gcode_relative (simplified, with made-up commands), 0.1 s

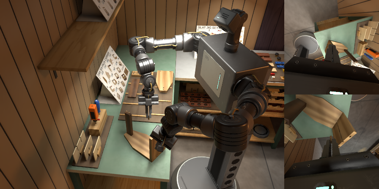R 467 -34 265, 10 36 -93, -97 26 -1, 6. L 499 223 307, 20 -23 -95, 63 -72 31, 0. Base. Camera 745 919 1264, -19 -74 -65, -96 27 -3

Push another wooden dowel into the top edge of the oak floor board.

T1 G91 G1 X1.0 Y20.7 Z-1.5 A0.1 B-0.1 C1.6 S0.0
T2 G91 G1 X0.0 Y0.0 Z0.0 A0.0 B0.0 C0.0 S5.0
